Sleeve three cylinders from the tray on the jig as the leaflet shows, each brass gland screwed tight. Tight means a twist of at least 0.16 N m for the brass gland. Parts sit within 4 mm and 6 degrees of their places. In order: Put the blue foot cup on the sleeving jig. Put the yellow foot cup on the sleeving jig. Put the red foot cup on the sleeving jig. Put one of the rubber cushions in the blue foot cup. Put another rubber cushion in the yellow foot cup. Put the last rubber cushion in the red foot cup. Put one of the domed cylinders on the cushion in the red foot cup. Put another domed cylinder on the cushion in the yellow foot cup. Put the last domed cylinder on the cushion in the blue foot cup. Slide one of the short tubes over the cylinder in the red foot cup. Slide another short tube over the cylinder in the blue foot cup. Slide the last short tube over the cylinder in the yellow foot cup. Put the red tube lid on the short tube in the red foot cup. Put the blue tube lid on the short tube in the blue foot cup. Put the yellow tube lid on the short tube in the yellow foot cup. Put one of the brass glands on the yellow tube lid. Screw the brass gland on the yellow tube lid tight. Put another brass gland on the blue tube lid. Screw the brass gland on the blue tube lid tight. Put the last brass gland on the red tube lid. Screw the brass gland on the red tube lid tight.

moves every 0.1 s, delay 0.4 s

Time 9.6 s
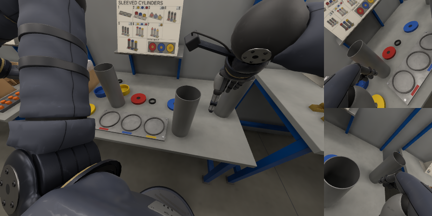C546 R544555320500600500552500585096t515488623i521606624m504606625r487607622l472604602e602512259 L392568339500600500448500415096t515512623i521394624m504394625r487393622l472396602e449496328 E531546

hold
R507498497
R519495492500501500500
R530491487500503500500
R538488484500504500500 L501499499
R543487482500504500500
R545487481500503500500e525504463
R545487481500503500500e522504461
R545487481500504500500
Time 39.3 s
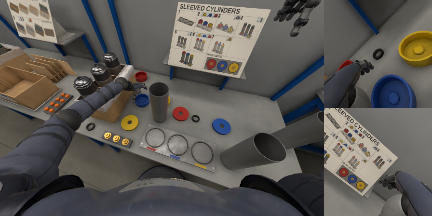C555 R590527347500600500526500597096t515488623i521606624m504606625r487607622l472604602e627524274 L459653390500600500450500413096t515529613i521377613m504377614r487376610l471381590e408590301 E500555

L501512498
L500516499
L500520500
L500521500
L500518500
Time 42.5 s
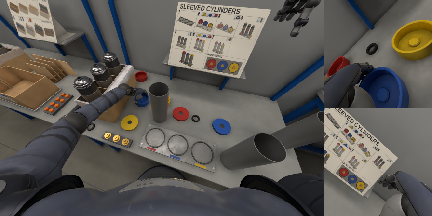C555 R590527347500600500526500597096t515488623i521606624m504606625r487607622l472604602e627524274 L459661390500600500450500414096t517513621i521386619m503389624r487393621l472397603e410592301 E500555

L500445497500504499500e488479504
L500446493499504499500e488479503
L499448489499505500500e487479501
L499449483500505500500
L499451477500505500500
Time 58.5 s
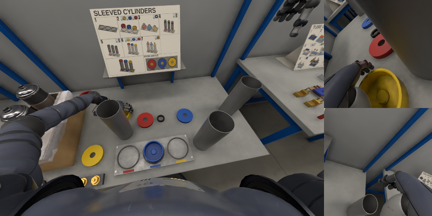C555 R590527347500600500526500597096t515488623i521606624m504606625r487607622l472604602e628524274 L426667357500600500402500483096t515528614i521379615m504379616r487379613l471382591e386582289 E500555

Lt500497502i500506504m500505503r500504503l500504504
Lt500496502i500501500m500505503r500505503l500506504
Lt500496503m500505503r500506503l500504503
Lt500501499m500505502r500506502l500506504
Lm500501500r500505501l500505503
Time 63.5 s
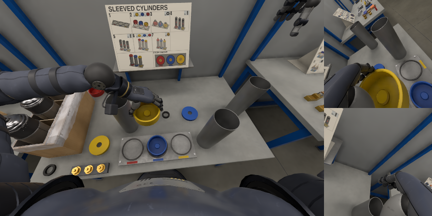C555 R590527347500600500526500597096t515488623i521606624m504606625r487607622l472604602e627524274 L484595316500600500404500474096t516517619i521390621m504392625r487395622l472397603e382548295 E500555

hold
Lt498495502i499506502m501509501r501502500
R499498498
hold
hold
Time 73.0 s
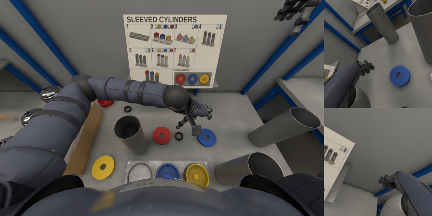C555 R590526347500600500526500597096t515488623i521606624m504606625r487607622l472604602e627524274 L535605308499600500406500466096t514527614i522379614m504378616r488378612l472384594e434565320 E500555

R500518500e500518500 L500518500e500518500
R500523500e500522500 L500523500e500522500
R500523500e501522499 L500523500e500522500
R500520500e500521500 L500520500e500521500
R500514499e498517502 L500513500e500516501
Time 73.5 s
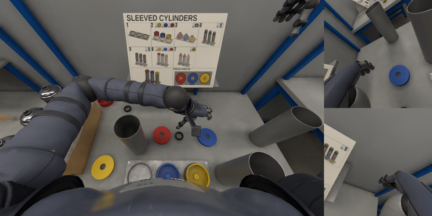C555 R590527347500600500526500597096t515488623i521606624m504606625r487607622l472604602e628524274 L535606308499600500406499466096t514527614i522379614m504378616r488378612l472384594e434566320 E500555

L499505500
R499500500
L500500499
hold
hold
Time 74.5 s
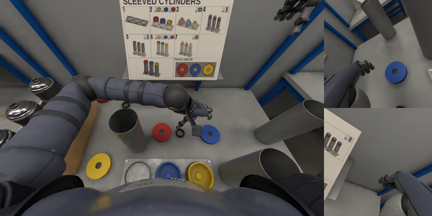C555 R590526347500600500526500597096t515488623i521606624m504606625r487607622l472604602e627524274 L535603308499600500407499464096t514528614i522378614m504378616r488377612l472384593e434564320 E500555

L458468508500486500500
L456471509500486501500
L454474509500486501500e462480489
L453477508500486501500
L451479508499486501500
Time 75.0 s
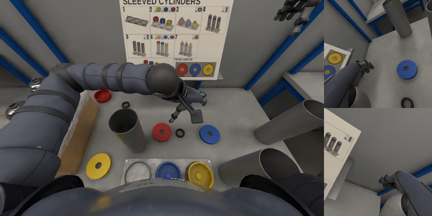C555 R590526347500600500526500597096t515488623i521606624m504606625r487607622l472604602e627524274 L520584311501600500417501444096t515529613i522377614m504377615r488376610l471380590e423553320 E500555

L449482508499486500500
L448485507500486500500
L448488507500486501500
L448489507499486501500
L448491506499487501500
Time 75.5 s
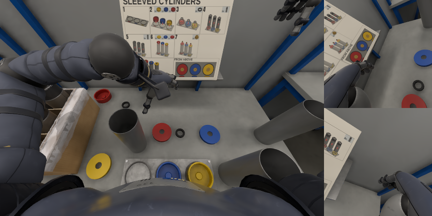C555 R590526347500600500526500597096t515488623i521606624m504606625r487607622l472604602e627524274 L494571316501600500435501424096t515529613i522377614m504377615r488376610l471380590e400546310 E500555

L448493506500487500500
L447495506500487500500e466499453
L446496506500487501500
L447496507500487501500
L448497508499487501500
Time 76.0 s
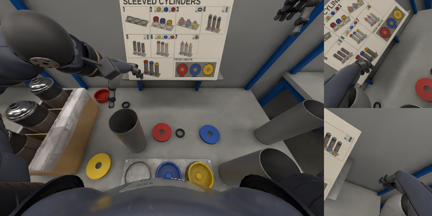C555 R590526347500600500526500597096t515488623i521606624m504606625r487607622l472604602e627524274 L467566319500600500455500411096t515529613i522377614m504377615r488376610l471380590e382545295 E500555

L448499511499486500500
L449500515500486500500
L451500520500485501500
L453501524500484501500
L456503529500483501500
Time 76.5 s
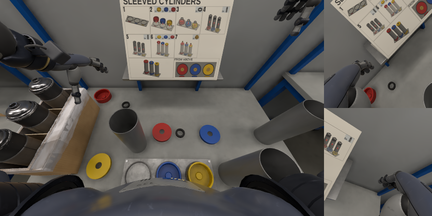C555 R590526347500600500526500597096t515488623i521606624m504606625r487607622l472604602e627524274 L435564324501600499482500402096t515529613i522377614m504377615r488376610l471380590e364546264 E500555

L460504534501482501500
L465505539501482500500
L469506543500482500500e506502525
L475508547500483501500e509501533
L480508549501483501500
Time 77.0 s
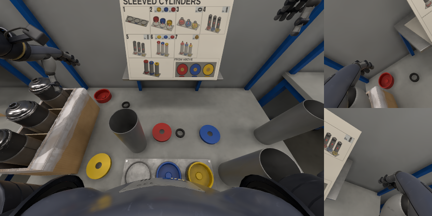C555 R590526347500600500526500597096t515488623i521606624m504606625r487607622l472604602e627524274 L409565338500600499514499401096t515529613i522377614m504377615r488376610l471380590e363547258 E500555

L484511550501483501500
L486515550501483501500
L487521547501482501500
L488527544501482501500
L489534539501482501500
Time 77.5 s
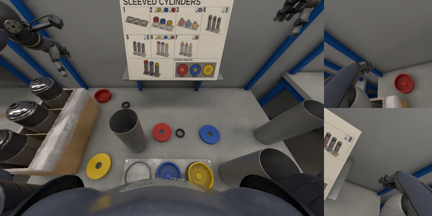C555 R590527347500600500526500597096t515488623i521606624m504606625r487607622l472604602e627524274 L396569361501600499542499409096t515529613i522377614m504377615r488376610l471380590e367549271 E500555

L492541533501483501500e521511525
L495546525501484501500e519513520
L497549517501485501500e517516516
L499552510501487500500e514519511
L500553505501489500500e512521507
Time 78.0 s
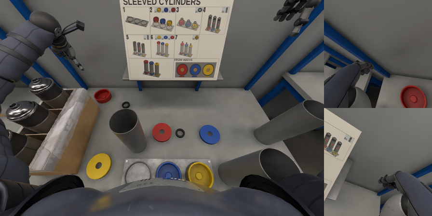C555 R590527347500600500526500597096t515488623i521606624m504606625r487607622l472604602e627524274 L388584384501600499570499429096t515529613i522377614m504377615r488376610l471380590e379553291 E500555

L501554502501490501500e512521506
L501554501501490501500
L501551500500490500500
L501548500500491500500
L501541500501493500500
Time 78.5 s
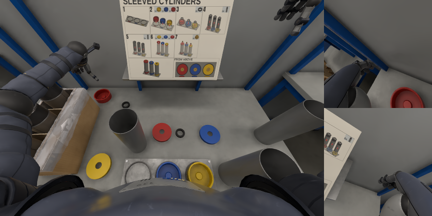C555 R590526347500600500526500597096t515488623i521606624m504606625r487607622l472604602e627524274 L386615391500600500587500451096t515529613i522377614m504377615r488376610l471380590e389564300 E500555

L501531500501494500500
L500516500
hold
L500500499
hold
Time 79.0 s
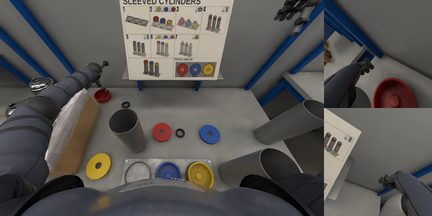C555 R590526347500600500526500597096t515488623i521606624m504606625r487607622l472604602e627524274 L387639391500600500594500465096t515529613i522377614m504377615r488376610l471380590e398575303 E500555

L500501500
L501510500
L501519499
L501522499
L500520500
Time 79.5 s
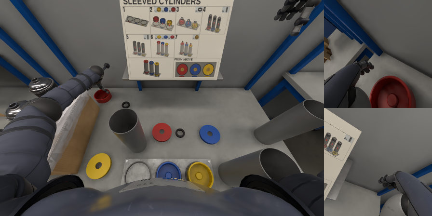C555 R590526347500600500526500597096t515488623i521606624m504606625r487607622l472604602e627524274 L387641391500600500594500466096t515529613i522377614m504377615r488376610l471380590e399576304 E500555

L500517500
L500514499
hold
L500502500
hold
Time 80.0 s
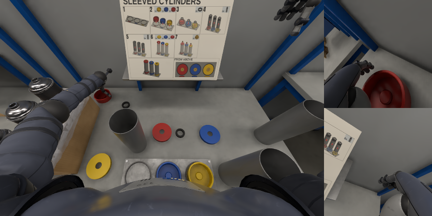C555 R590526347500600500526500597096t515488623i521606624m504606625r487607622l472604602e627524274 L387651391500600500594500466096t515529613i522377614m504377615r488376610l471380590e403580304 E500555

hold
Lt500496502i500507504m500504503r500504503l501503503
Lt500495503i500508505m500505504r500505504l501504504
Lm500505504l501504504
Li500505503m500505503r500505503l500505504
Li500504503m500506504r500505503l500505504
Lt500499501i500504503m500506503r500505503l500505504
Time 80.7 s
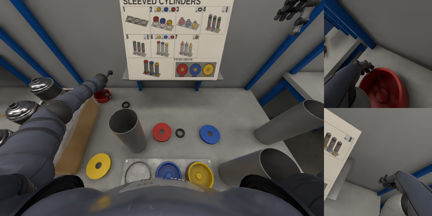C555 R590526347500600500526500597096t515488623i521606624m504606625r487607622l472604602e627524274 L387653391500600500594500466096t515528614i522380616m504379616r488378612l471382591e404581305 E500555

Lt500497502i500499499m500505503r500504503l500505504
Lt500496503m500505503r500504503l500505504
Lt500495503m500505503r500504503l500505503
Lt500500499m500505502r500505503l500506504
Lt500500499m500501500r500505502l500502501
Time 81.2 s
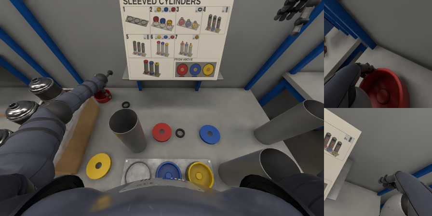C555 R590526347500600500526500597096t515488623i521606624m504606625r487607622l472604602e627524274 L387653391500600500594500466096t515524616i522386620m504387622r488385616l472388597e404581305 E500555

Lt500492503i499502501m500502500
Lt500486505i499504502m500503500
Lt500483506i499506503m500504501
L500498500t500488503m500507501
L499490500500501500500i500507503m501510502e493493500
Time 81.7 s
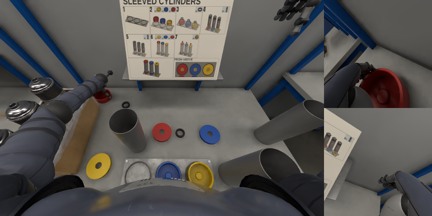C555 R590526347500600500526500597096t515488623i521606624m504606625r487607622l472604602e627524274 L387653391500600500594500466096t515522618i522385618m504391624r488392621l472397603e404581305 E500555

L500479501500503500500t499491502r500502501e487488497
L500465501500505500500t498492502r500501500e481484495
L500456499500507500500t497492502i500508503
L500449499500508500500
L501446500500509500500t498492502r500502501
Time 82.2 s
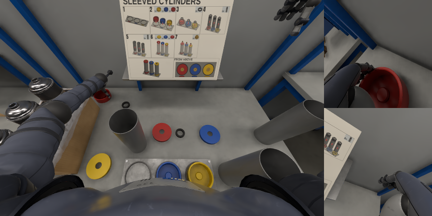C555 R590526347500600500526500597096t515488623i521606624m504606625r487607622l472604602e627524274 L387652391500600500594500465096t516513622i521385619m503389624r488392621l473398604e403580304 E500555

L504445500499510500500
L508446498499511500500e485477493
L513447496500512500500e486478493
L518449494500512500500e489482493
L525453490500513500500e490483493
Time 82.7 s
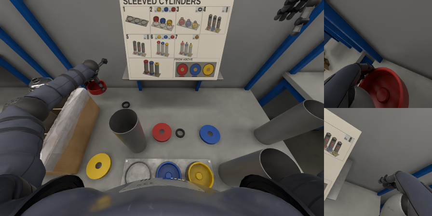C555 R590526347500600500526500597096t515488623i521606624m504606625r487607622l472604602e627524274 L387624391500600500587500451096t515515621i522386619m504389624r487393621l473398604e390568299 E500555

L530458486500514500500t498493501i499507502m501511501r501503501
L532462479499516499500
L529464472499517499500
L524468464499518500500
L520472458500518500500
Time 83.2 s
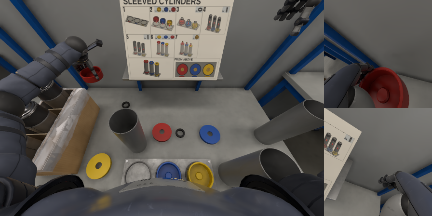C555 R590526347500600500526500597096t515488623i521606624m504606625r487607622l472604602e627524274 L398597387499600501573501432096t515515621i522386619m504389624r487393621l473398604e383558295 E500555

L517473456500516499500m500512502
L516472456499514499500e484487476
L514471458499512499500
L512473461499510499500
L509482469499508499500
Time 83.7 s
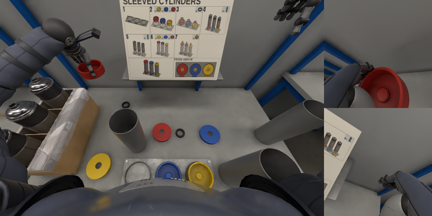C555 R590526347500600500526500597096t515488623i521606624m504606625r487607622l472604602e627524274 L411579369499600501547501412096t515514621i521387619m504389624r488393621l473398604e374553284 E500555

L506493478499506500500
L503499489499504500500
L501500497
Li499507503m501512502
hold
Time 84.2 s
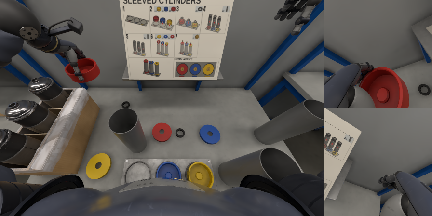C555 R590526347500600500526500597096t515488623i521606624m504606625r487607622l472604602e627524274 L418566348500600500528501404096t515514621i521387619m504389624r488393621l473398603e368548274 E500555

B499500499
B493500493
B481500481
R502499496 B467501467
L502496495 B456502456
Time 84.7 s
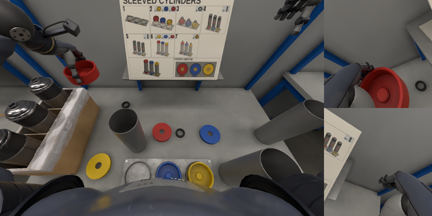C555 R590526347500600500526500597096t515488623i521606624m504606625r487607622l472604602e627524274 L418566346500600500526500403096t515514621i521387619m504389624r488393621l473398603e368548273 E500555

R503497492 L503496495 B447502448
B442503444
B440503442
B442503444
B447503449
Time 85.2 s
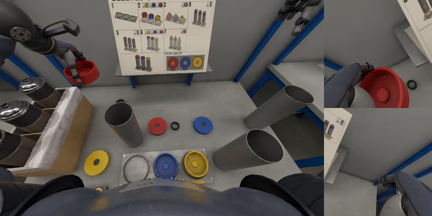C555 R590526347500600500526500597096t515488623i521606624m504606625r487607622l472604602e627524273 L418567346500600499526499403096t515514621i521387619m504389624r488393621l472398603e368548273 E500555

B455502457
B466501469
R498501504 L498501502 B479501481
hold
R498502505 L498501503
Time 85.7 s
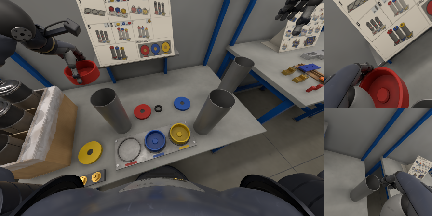C555 R590526347500600501526499597096t515488623i521606624m504606625r487607622l472604602e627524274 L419566347500600500526500403096t515514621i521387619m504389624r488393621l472397603e368548274 E500555

hold
hold
hold
hold
hold
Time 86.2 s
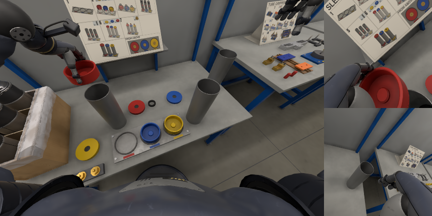C555 R590526347500600500526500597096t515488623i521606624m504606625r487607622l472604602e627524274 L418566346500600500526500403096t515514621i521387619m504389624r488393622l472397603e368548273 E500555

hold
hold
hold
L500485499500502500500
L497472498500505500500
